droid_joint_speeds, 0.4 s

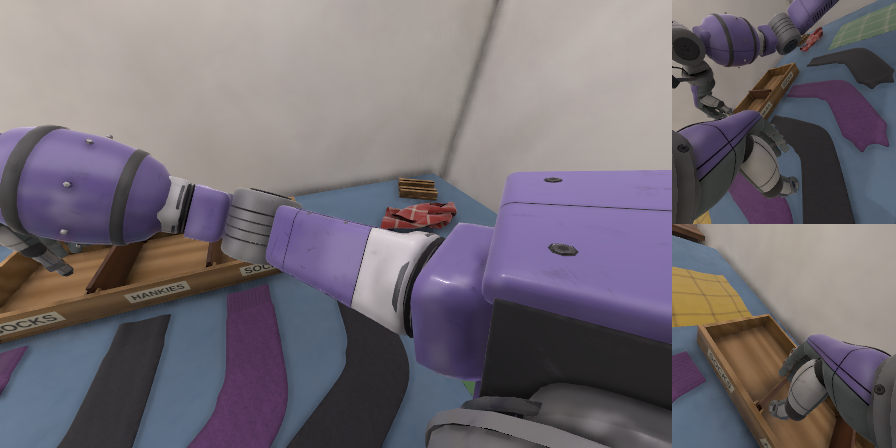R joints 110 8 -51 75 28 -100 55, 672 -25 132, 0 0 -100, 98 -21 0, 39, tips 15 20 124, 21 74 125, 4 74 125, -13 75 122. L joints -2 118 36 119 131 -44 -40, 447 180 122, 0 0 -100, -31 95 0, 40, tips 15 -19 124, 21 -74 126, 4 -74 125, -12 -75 122. Torso joints 281. Base. Head -55 38. Camera 173 -71 396, 45 -65 -62, -82 -57 0

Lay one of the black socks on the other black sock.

[0.00, 0.00, 0.00, -0.01, 0.00, 0.00, 0.00, 0.59, 0.000, 0.000, 0.000, 0.000, 0.000, 0.000, 0.000, 0.000, 0.000, 0.000, 0.000, 0.000, 0.00, 0.00, 0.00, 0.00, 0.00, 0.00, 0.00, 0.58, 0.000, 0.000, 0.000, 0.000, 0.000, 0.000, 0.000, 0.000, 0.000, 0.000, 0.000, 0.000, 0.000, -0.043, 0.127, -0.213, 0.00, 0.00]
